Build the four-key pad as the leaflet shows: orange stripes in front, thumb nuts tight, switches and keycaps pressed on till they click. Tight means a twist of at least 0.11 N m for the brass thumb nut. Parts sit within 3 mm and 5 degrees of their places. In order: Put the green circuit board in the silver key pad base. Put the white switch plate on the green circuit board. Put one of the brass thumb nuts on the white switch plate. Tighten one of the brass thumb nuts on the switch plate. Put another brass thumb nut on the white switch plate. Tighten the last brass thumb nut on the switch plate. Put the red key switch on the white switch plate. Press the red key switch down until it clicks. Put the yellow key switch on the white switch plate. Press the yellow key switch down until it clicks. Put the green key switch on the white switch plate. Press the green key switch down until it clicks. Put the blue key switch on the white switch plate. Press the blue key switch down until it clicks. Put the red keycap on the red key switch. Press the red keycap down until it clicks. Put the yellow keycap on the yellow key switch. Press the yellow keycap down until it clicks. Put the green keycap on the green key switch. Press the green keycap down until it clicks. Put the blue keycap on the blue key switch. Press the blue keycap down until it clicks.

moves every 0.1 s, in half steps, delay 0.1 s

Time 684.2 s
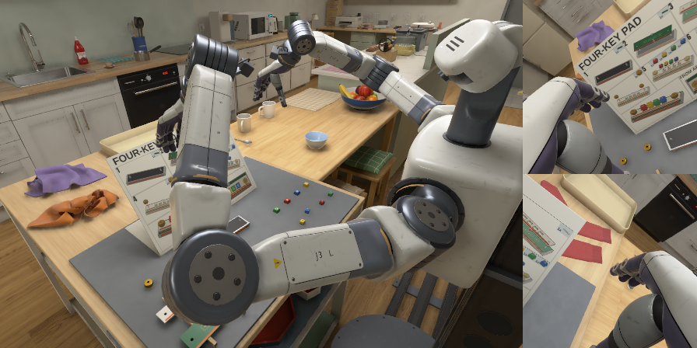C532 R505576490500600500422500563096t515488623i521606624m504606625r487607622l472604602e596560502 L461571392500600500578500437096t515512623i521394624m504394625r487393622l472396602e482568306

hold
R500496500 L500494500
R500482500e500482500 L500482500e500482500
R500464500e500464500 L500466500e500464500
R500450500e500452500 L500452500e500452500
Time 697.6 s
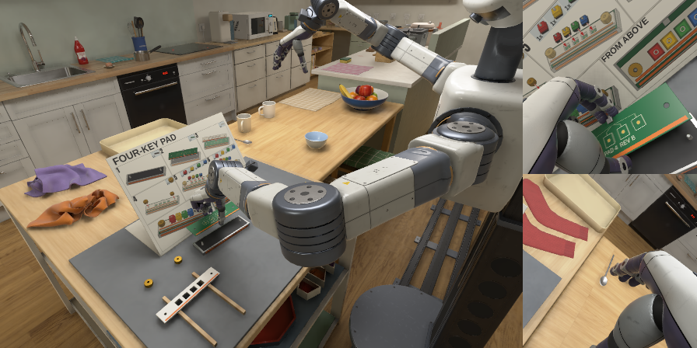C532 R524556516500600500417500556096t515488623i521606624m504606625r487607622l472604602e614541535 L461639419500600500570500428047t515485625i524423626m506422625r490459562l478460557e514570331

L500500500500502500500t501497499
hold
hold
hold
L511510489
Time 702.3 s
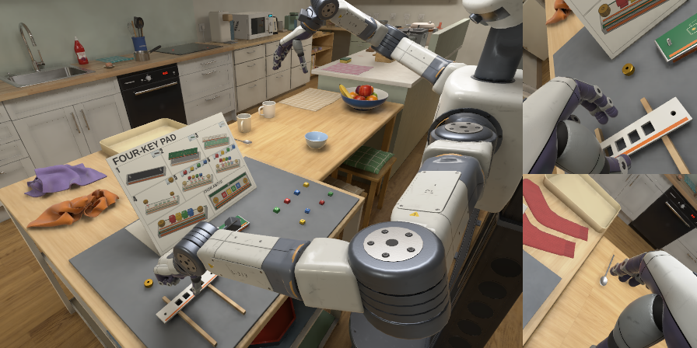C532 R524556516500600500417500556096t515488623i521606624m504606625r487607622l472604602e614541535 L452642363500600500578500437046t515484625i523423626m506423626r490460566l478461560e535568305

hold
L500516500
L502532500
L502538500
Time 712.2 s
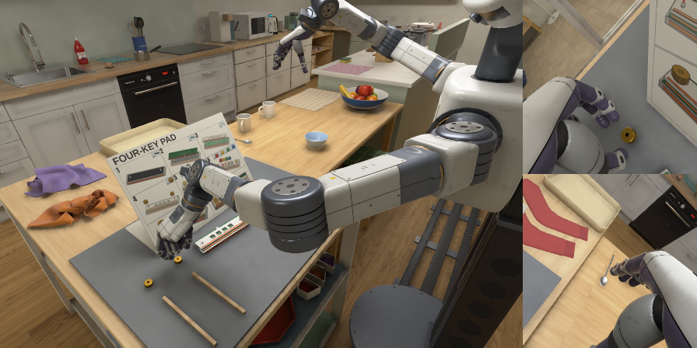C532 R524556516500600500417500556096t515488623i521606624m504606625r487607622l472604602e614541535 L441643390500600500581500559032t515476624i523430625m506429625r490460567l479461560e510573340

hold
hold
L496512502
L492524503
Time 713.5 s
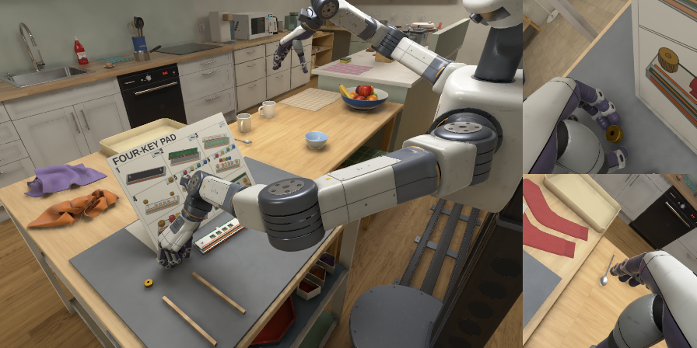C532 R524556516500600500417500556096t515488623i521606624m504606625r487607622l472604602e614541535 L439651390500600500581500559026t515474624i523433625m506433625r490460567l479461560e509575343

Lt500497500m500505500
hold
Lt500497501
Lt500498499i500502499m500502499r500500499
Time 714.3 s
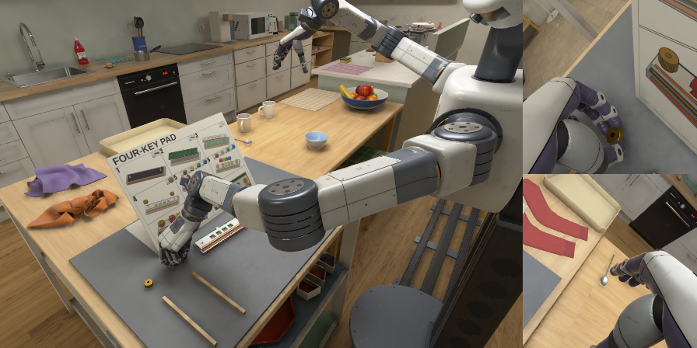C532 R524556516500600500417500556096t515488623i521606624m504606625r487607622l472604602e614541535 L439651390500600500581500559012t516467623i523440624m506440624r490460564l479461558e509575343

Lt502475490r500500497
Lt502478491i498512496m499511495r500500497l500500498
Lt502481493i498510496m499510496r500500497l500500498
Lt501486495i498507497m499507497l500500498
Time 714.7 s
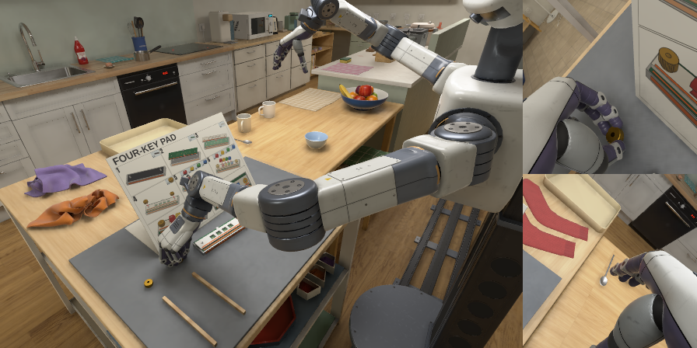C532 R524556516500600500417500556096t515488623i521606624m504606625r487607622l472604602e614541535 L439651390500600500581500559011t515467623i524441625m507440624r490460561l479460555e509575343

L500488500t501491497i498505498m500505498r500499497l500499498
L500470500t501493498i499505499m500504499l500499498
L509450509500494500500i499505499l500499498
L527442523500484500500t501489497i499507498m500506498r499499499
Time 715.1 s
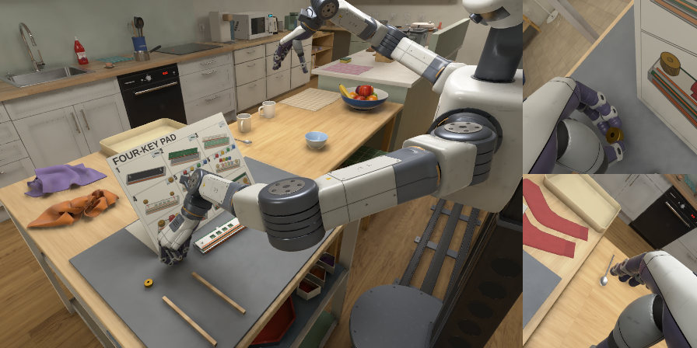C532 R524556516500600500417500556096t515488623i521606624m504606625r487607622l472604602e614541535 L439648390500600500581500559013t516468623i523440625m506440625r490459558l479459553e509574342

L546450542500474500500t501488497r499499499l500499499
L556472555500468500500t501487496m500507497e485488541
L563492562498464500500i499507498r500499499
L567500564498460500500t501489497m500506498r500498499
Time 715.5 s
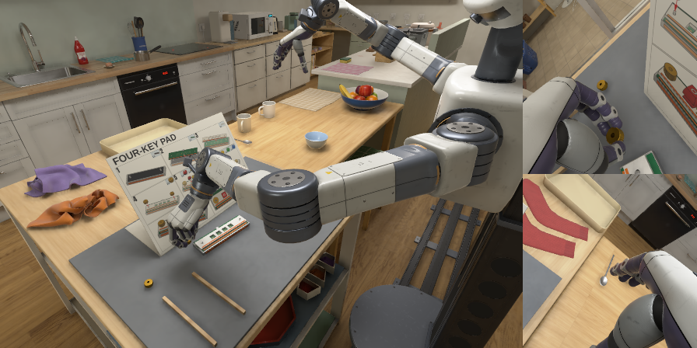C532 R524556516500600500417500556096t515488623i521606624m504606625r487607622l472604602e614541535 L447639397500600501570500571012t516468624i524440625m506441625r490458557l478458551e508572346

L569500564500460498500i499506498
L569500564500460498500t500490497m500505498
L567502564500460498500t500492498i499505499
L567502564498460500500t500493498i499504499m500504498e494506568
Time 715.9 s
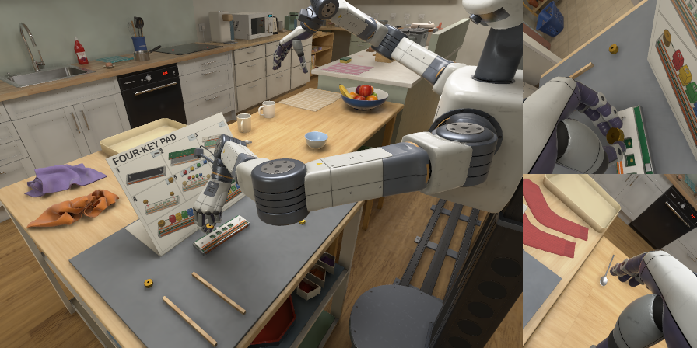C532 R524556516500600500417500556096t515488623i521606624m504606625r487607622l472604602e614541535 L461638410500600501548500588012t515468624i524441625m506441625r490457556l478458551e506574358

L563502562498464500500t501494499e494486570
L558502555500468498500t501495499i499503499m500503499e494474568
L547510544500472498500t501496499i499502499m500502499r500501501e498480554
L531516530500480500500t500496499r500501502l501501501e502484538
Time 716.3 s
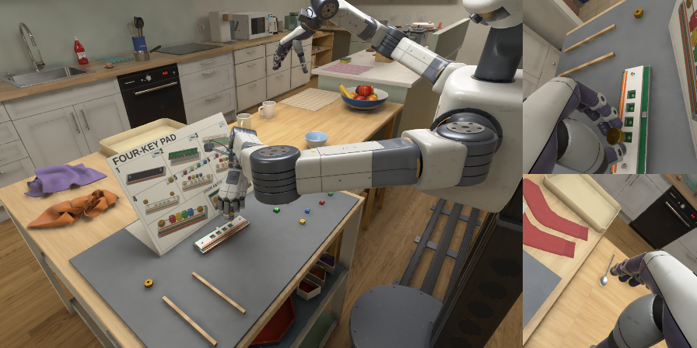C532 R524557516500600500417500556096t515488623i521606624m504606625r487607622l472604602e614541535 L474639422500600500524500597013t515469624i524441625m506441625r490457556l478458551e504572371

L516516516500490500500t500497500i500501500m500501500r500501503l501501502e501490522
L507510507t500495499l501501503e501494508
Lt500493498i500503499m500502499l500500501e500500500
Lt500496499
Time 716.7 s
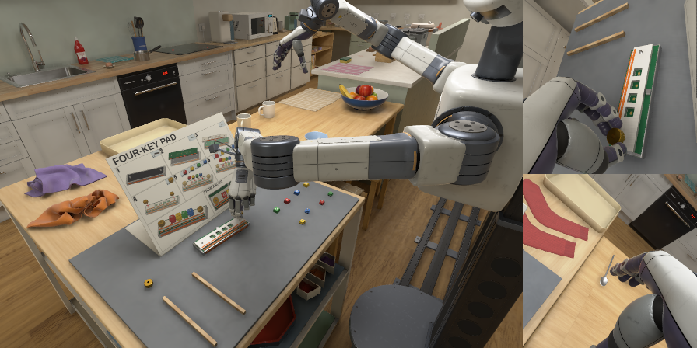C532 R524557516500600500417500556096t515488623i521606624m504606625r487607622l472604602e614541535 L479642427499600500515500599014t515470624i524440626m506440626r490458559l479459553e505570377

Lt500498499i499502499m500502499
Lt500499500r500501501l500501501
L500506496t501497499
L501512494t501493498i500503499m500503499
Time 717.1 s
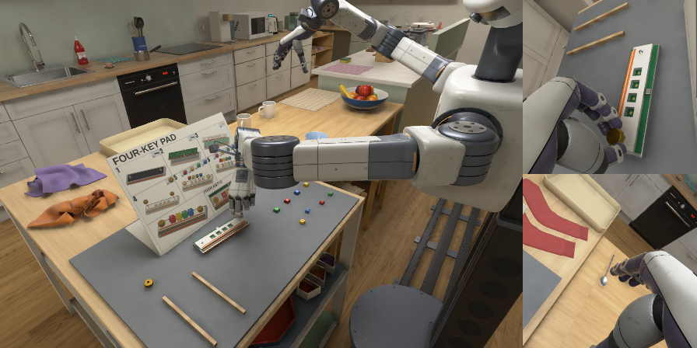C532 R524556516500600500417500556096t515488623i521606624m504606625r487607622l472604602e614541535 L479642427500600500515500599015t515470624i523440625m506440625r490458559l478459553e505570377

L500514496t501491498r500499499l501499499
L500510498t501491498i500504499m500504499r500499498l501499498
L500508500t501491498i499505499r500499497
L500506500t501492498m500504498l500499498
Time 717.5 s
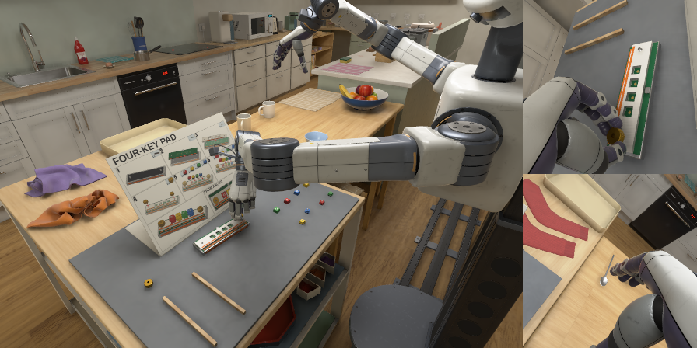C532 R524556516500600500417500556096t515488623i521606624m504606625r487607622l472604602e614541535 L479644426500600500515500599013t516469624i524440625m506440625r490458559l479459553e505571377

Lt500494499i499503499r500499498
L500502500t500496499i499502499m500502499
Lt500497499i500501499m500501499r500500501l500501501
Lt500498500m500501500r500501503l500501502
Li500501500m500501500r500501504l501501503
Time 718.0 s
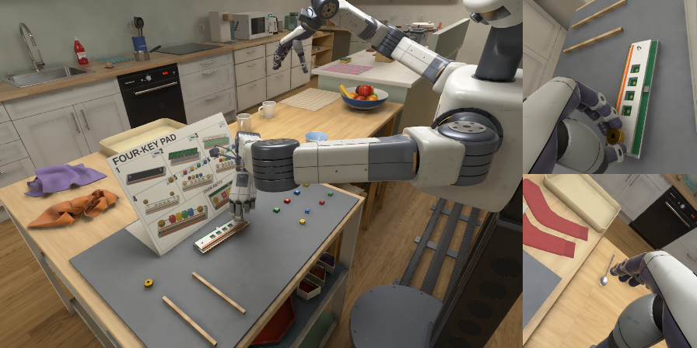C532 R524556516500600500417500556096t515488623i521606624m504606625r487607622l472604602e614541535 L479645426500600500515500599014t515470624i523441625m507441625r490457557l478458551e505572377

Lt501493498i499502499m500502499
Li499503499m500503499r499500500l501500500
L498500500500524498500t501495498i500502499m500502499l500500499
L498500500500568500500t500495499r500500499
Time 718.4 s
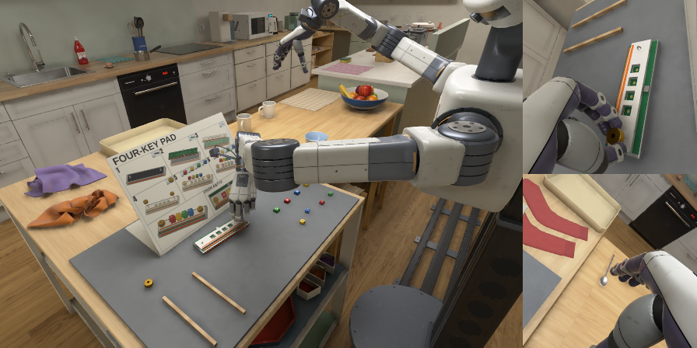C532 R524556516500600500417500556096t515488623i521606624m504606625r487607622l472604602e614541535 L479645426500600500515500599014t516469624i523440625m507440625r490458560l479459554e505572377

L498500500500602500500t501491498i499504499m499504499r500500499e498466449
L498500500500616500500t501486496i499506498m499506498r500499498l500499499
L498500500500616500500t501485496l500499498
L498500500500618500500t501488497i499506499r500499498
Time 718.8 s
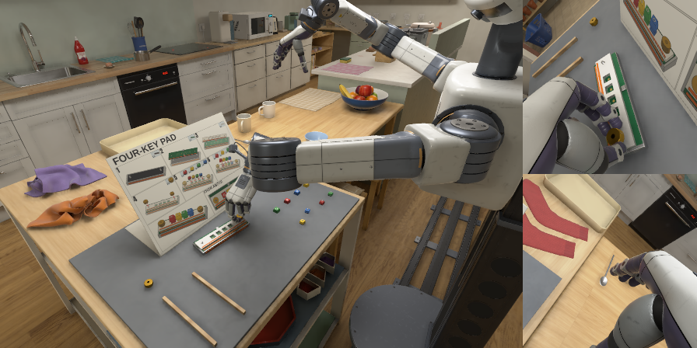C532 R524556516500600500417500556096t515488623i521606624m504606625r487607622l472604602e614540535 L479645426500600500569500572013t516469624i523441625m506441625r490458559l478459553e504567368

L498500500500616500500t500490497i499504499m500503498r500499498
Re500500498 L498500500502614500500t500492498i499503499m500502499e521480404
L500500500502614500500t500494499i500502500m501501500
L500500500502616498500t499496499i500501500r500501501l501500501
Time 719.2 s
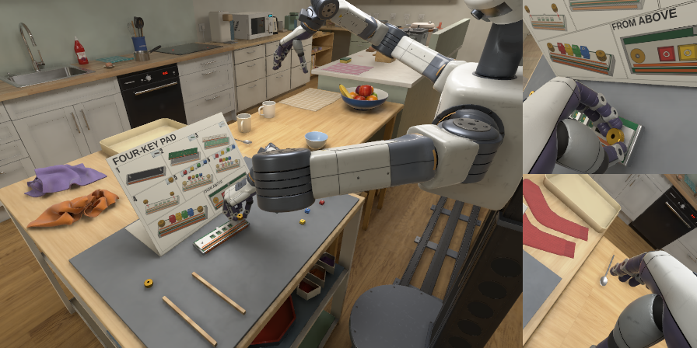C532 R524556516500600500417500556096t515488623i521606624m504606625r487607622l472604602e614540535 L479645426500600499600500498013t516470624i523441625m506442625r490457556l478458551e507563349

L498500500502606500500t499497499m500501500r500501502l501501502e525482439
L498500500502584500500t499498499r500501503l501501503
L500500500502568498500m500501500r500501503l500501503e507470491
L500500500500560498500t499499500i500501500r500501503l500501503
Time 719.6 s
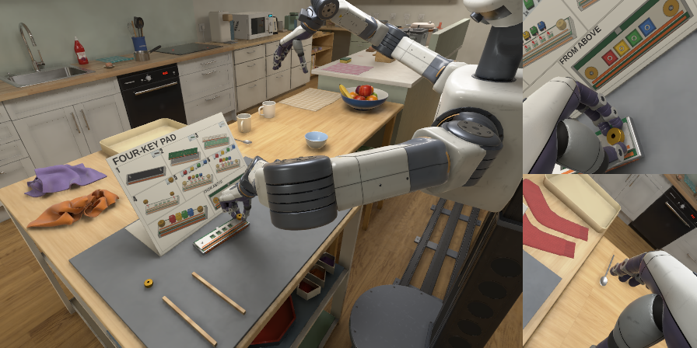C532 R524556516500600500417500556096t515488623i521606624m504606625r487607622l472604602e614540535 L479645426499600499573500431014t516470624i524440625m506441625r490458558l479459553e511559337

L498496500502544500500r500501503
L498494500l501501502
L498494500r500501502
Lm500501499
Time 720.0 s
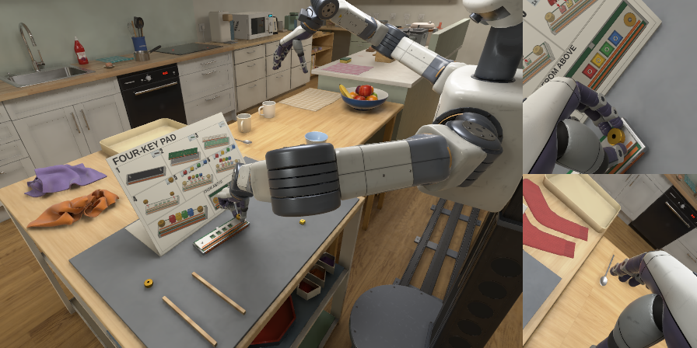C532 R524556516500600500417500556096t515488623i521606624m504606625r487607622l472604602e614540535 L479644426500600500549500413015t515471625i524440626m507440626r490459562l479460556e512555337

Ll500500501
Lr500500501
Ll500500501
L500500500t500499500i500501500e500508498
L502504498500496500500i500501500e503512490
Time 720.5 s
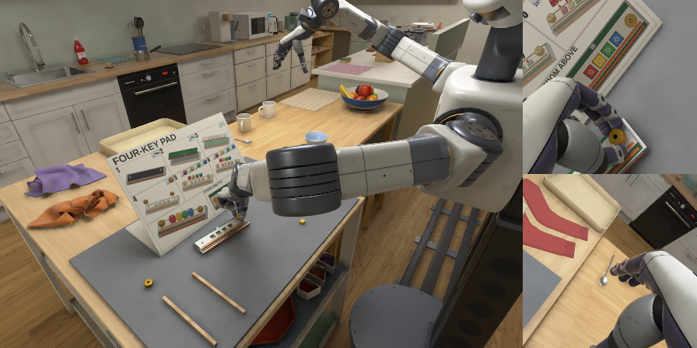C532 R524556516500600500417500556096t515488623i521606624m504606625r487607622l472604602e614540535 L479644426500600500549500413016t515471625i524440626m507441625r490460564l479461558e512555337

L504506496500486500500t500501500i500498500m500498500r500500499l500500499e503516488
L504506496498466500500t500504500i500496500m500496500
L502504498498446500500i500496500m500496500
L500502500500434500500t500502500i500497500
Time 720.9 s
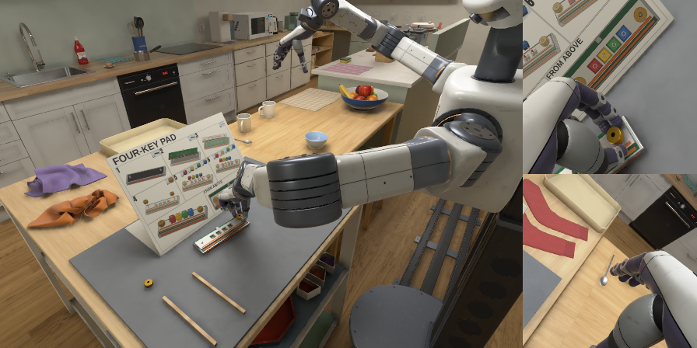C532 R524556516500600500417500556096t515488623i521606624m504606625r487607622l472604602e614540535 L479645426500600499562499422021t515473625i524437626m507437625r490460563l478461557e512558335

L500500502500416500500m500499500
L502500504500398500500t500499500i500497500m500498500r500500501l500500501e475512560
L502500504500386502500t500499500i500498500r500500502
L500498504500382502500t500498500l501500502e470510599
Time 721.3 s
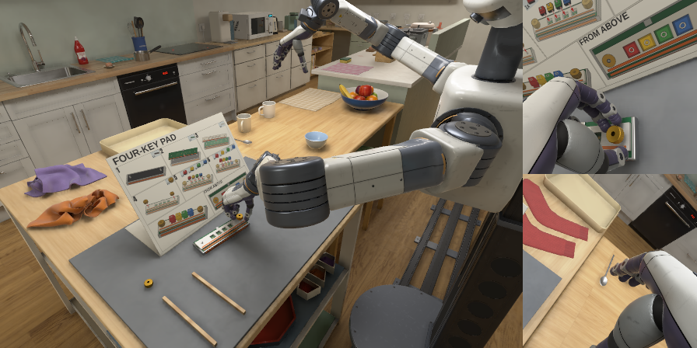C532 R524556516500600500417500556096t515488623i521606624m504606625r487607622l472604602e614540535 L479645426501600500596499474024t515474625i524434626m507435625r490460563l478461557e510562341

L500500502500382500500r500500502
L500500502498384500500i500501500e480516602
L500502502498382498500l500500501
L500500504498382498500
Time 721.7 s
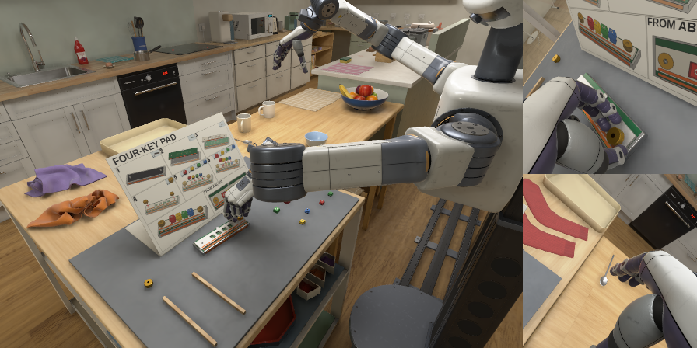C532 R524556516500600500417500556096t515488623i521606624m504606625r487607622l472604602e614541535 L479645426499600501585500553023t515472625i524434626m507434625r490460566l479461559e505565360

L500500502498382498500e499530578
L502500502498390498500t500495500i500504500m500504500
L502500502498428498500t500489497i499507498m500505498l500500499
L502502500500478500500t500496500i499504500m500503500l501500500
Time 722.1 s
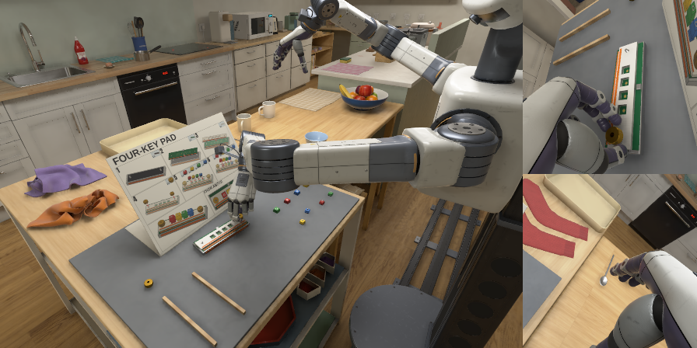C532 R524556516500600500417500556096t515488623i521606624m504606625r487607622l472604602e614541535 L479644427500600500522500598019t515470625i524436626m507436625r490460566l479461560e504571375

L500500500500536500500t501489497i499507498m499505498r500500499l500500499
L500500500500582500500t502482494i498510497m499509497r500500497l501500497e497472459
Re498498500 L502500498500608500500
L502500498500614500500t501486496i499508498m500507498r500500497
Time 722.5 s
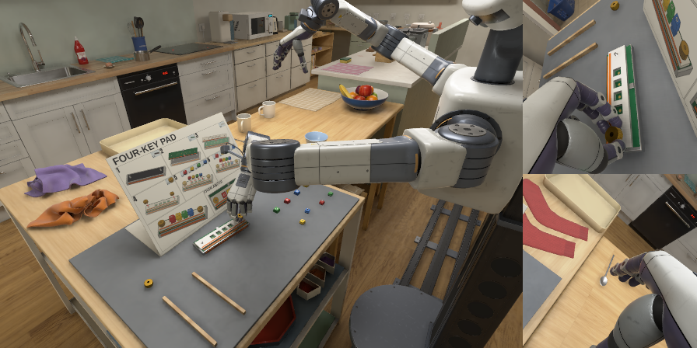C532 R524557516500600500417500556096t515488623i521606624m504606625r487607622l472604602e614541535 L479645427500600500552500585012t516466624i523439625m506438625r490460564l479461557e504570374

L500500498500614500500t500490497i499506498m500505499r500500497l501500498
L500500498500616500500t499492498i500505499m500503499l500500498
L500500498500616500500t499494498i499504499m500502499r500500497l500500498e518484399
L500500498502616498500t498496498i500503499m500501499l500499498
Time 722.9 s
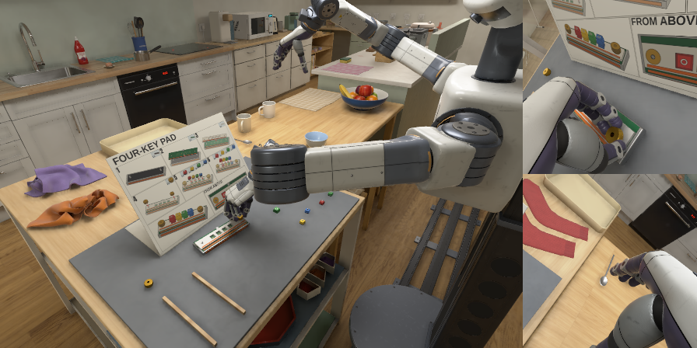C532 R524556516500600500417500556096t515488623i521606624m504606625r487607622l472604602e614541535 L479645426500600499598500520013t516467624i524439626m506439625r490460561l479461555e505565357

L500500496502616498500t498497499i499502499m501500500r499499499
L498500496502614500500t499498499l500499500e531484421
L498500498502596500500t499497499r500499501l500500501
L498500498502576500500t500495499i500504499m500503499l500500501e513474475
